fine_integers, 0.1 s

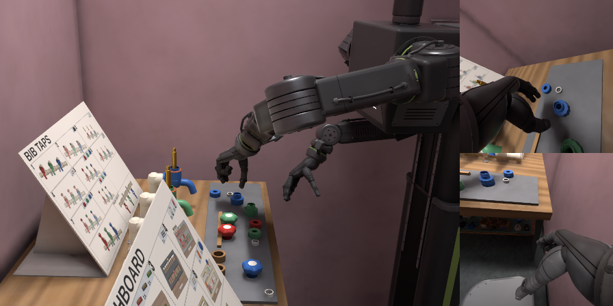R 207 -198 -25, -3 54 -84, 84 -44 -31, 81, tips 13 -10 103, 18 89 104, 3 90 105, -11 90 102, -24 88 86. L 432 -68 80, 0 0 -100, -69 72 0, 43, tips 13 -12 105, 20 -67 105, 6 -67 105, -8 -34 56, -18 -32 49. Camera 573 1100 570, -11 -94 -33, -99 10 3
20720,-19823,-2461,-22861,-12561,-3339,8060,1256,-1038,10328,1774,8900,10427,331,8963,10528,-1054,8991,10217,-2367,8785,8576,43222,-6751,7988,11754,-29119,-48,4298,1320,-1153,10458,1989,-6734,10550,551,-6687,10512,-800,-3366,5560,-1820,-3238,4945

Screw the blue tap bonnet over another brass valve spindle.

20714,-19814,-2469,-22859,-12561,-3336,8060,1252,-1034,10330,1776,8898,10428,330,8961,10529,-1056,8989,10218,-2368,8783,8577,41726,-8613,6020,12005,-29007,-64,4258,1309,-1171,10457,1987,-6760,10551,557,-6752,10513,-802,-3404,5518,-1806,-3239,4951
